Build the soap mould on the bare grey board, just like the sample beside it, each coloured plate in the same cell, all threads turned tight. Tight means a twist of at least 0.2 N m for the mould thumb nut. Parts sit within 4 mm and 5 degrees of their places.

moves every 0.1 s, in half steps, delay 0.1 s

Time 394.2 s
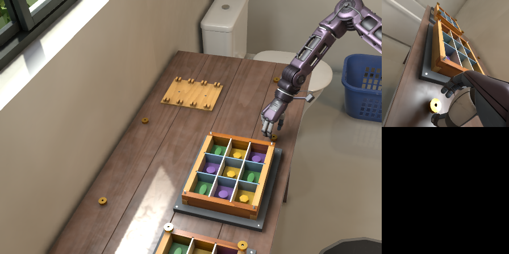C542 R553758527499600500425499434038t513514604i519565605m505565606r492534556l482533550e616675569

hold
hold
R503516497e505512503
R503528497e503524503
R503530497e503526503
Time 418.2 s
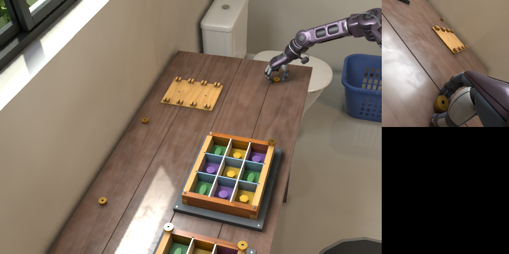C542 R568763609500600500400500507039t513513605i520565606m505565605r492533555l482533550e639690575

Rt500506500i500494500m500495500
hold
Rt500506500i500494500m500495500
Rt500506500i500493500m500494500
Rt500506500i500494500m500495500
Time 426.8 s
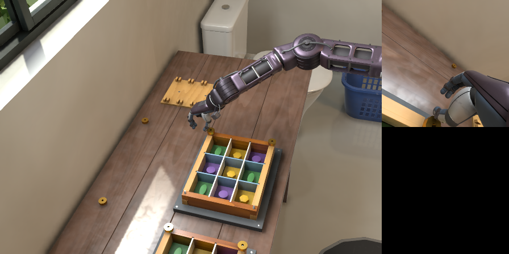C542 R492747527500600500410500544027t513524603i520563606m506564606r491534555l482533548e576684534

R520502503500488500500t496493501l500500501
R516500492500490500500t500493501l500500501
R513500482500490500500t501493501l500500501
R506500477500490500500t502494501
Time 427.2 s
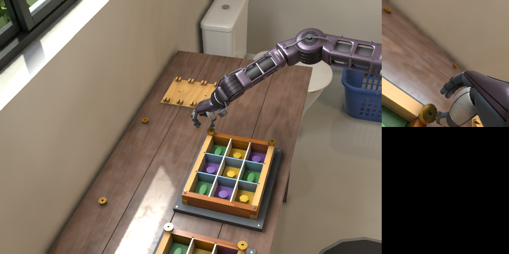C542 R495747527500600500407500538032t508518604i520563606m506564606r491534555l482533549e578683538

R499500469500490500500t504494501
R494500466500490500500t506494501
R488500464500490500500t510496501
R482500471500490502500t514501501
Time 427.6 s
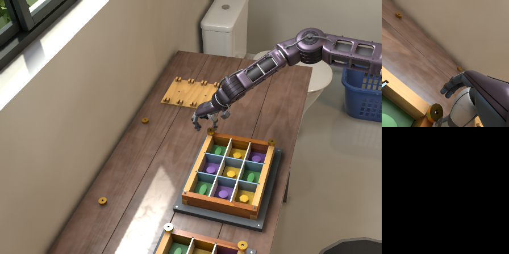C542 R495747523500600500405500531044t503507604i520563606m506564606r491534555l482533550e578683537

R478502480500492502500t515507501
R479502495500492500500t511512500
R484502508500492500500t504510500
R492500515500490500500t497504500
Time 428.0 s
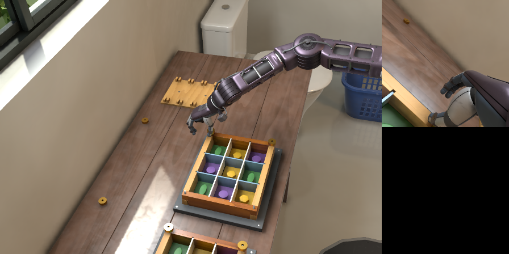C542 R491747521500600500403500525036t519514605i520563606m506564606r491534555l482533550e576685534

R500500518500490502500t494501500
R503500519502490500500t492499500
R511502523502490500500t491498500
R518504521500490500500t489495500
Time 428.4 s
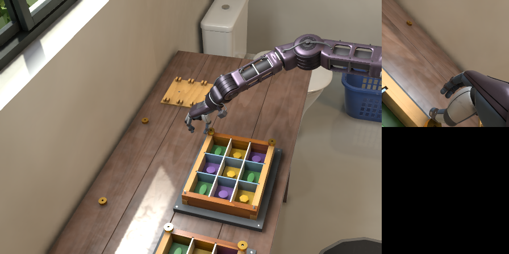C542 R490747524500600500402500518030t519521604i520563606m506564606r491534555l482533550e577686536

R521504514500490500500t489492500
R523504499500490500500t491489500
R520504486500490500500t495489500
R514502477500490500500t499492500e502484507
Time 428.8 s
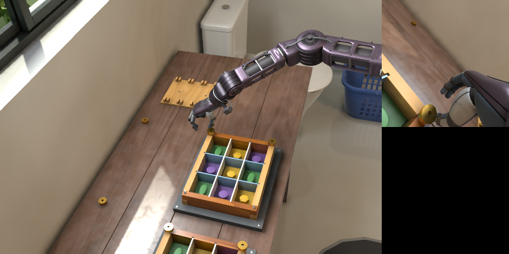C542 R494747526500600500401500513036t507515604i520563606m506564606r491534555l482533550e579686540

R507502473500490500500t501496501
R499500469500490500500t504498501
R495500470500490500500t506502501
R488500472500490500500t509505501
